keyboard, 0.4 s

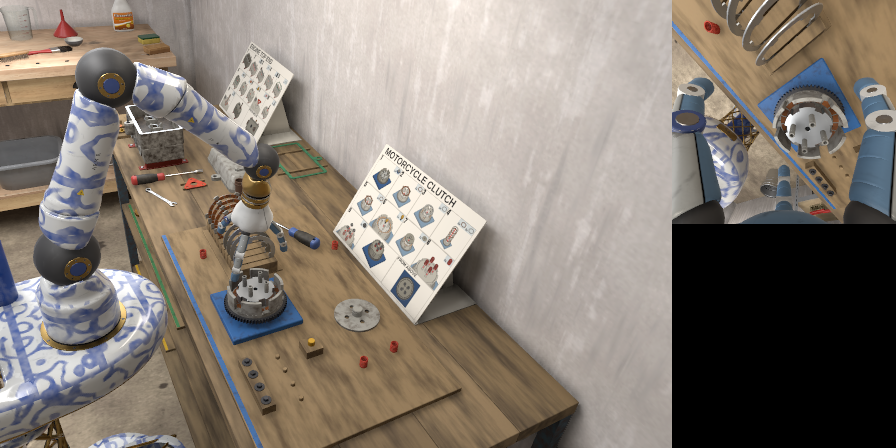R -151 769 1018, -15 98 11, 76 18 -62, 142, tips 0 -88 143, 76 44 143, -77 44 143. Base. Camera 919, 4 56 83, 100 -7 0

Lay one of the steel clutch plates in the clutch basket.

> d7 r5 w19 i9 e7 j12
